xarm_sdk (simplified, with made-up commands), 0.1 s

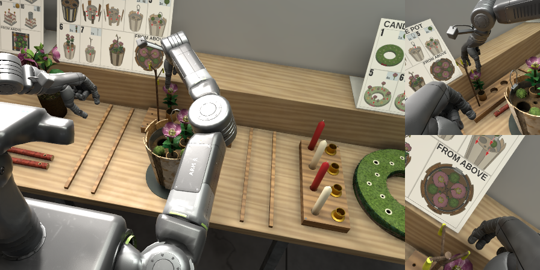R 707 -61 1088, 0 13 -99, 100 4 0, 66, tips 15 6 124, 24 87 125, 6 87 126, -10 40 66, -22 39 59. L 419 88 1177, 4 -39 -92, -95 28 -16, 22, tips 15 -21 124, 15 -72 125, 6 -43 74, -10 -41 66, -21 -39 59. Base. Camera -194 -288 1796, 68 8 -73, 17 -98 6
right.set_servo_cartesian([707.2, -61.1, 1088.1, 179.9, -7.6, 92.2])
right.set_gripper_position(585)
right.move_thumb(14.8, 6.1, 124.1)
right.move_index(23.8, 87.3, 125.4)
right.move_middle(6.3, 87.1, 125.5)
right.move_ring(-10.0, 39.9, 66.3)
right.move_little(-21.5, 39.0, 59.5)
left.set_servo_cartesian([418.6, 87.9, 1177.1, -170.2, -21.1, -110.3])
left.set_gripper_position(194)
left.move_thumb(15.0, -20.9, 124.2)
left.move_index(15.2, -72.3, 125.3)
left.move_middle(6.4, -43.4, 74.0)
left.move_ring(-9.8, -40.7, 66.3)
left.move_little(-21.0, -38.7, 59.3)
base.move(0.0, 0.0, 0.0)

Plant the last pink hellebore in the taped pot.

right.set_servo_cartesian([707.4, -62.0, 1084.9, 179.9, -7.6, 92.2])
right.set_gripper_position(586)
right.move_thumb(14.9, 6.8, 123.9)
right.move_index(23.8, 86.8, 125.4)
right.move_middle(6.3, 87.2, 125.5)
right.move_ring(-10.0, 40.0, 66.4)
right.move_little(-21.3, 39.0, 59.5)
left.set_servo_cartesian([418.5, 88.0, 1177.1, -170.2, -21.0, -110.3])
left.set_gripper_position(192)
left.move_thumb(14.9, -21.0, 124.3)
left.move_index(15.2, -72.7, 125.4)
left.move_middle(6.4, -43.5, 74.2)
left.move_ring(-9.8, -40.8, 66.4)
left.move_little(-20.7, -38.6, 59.2)
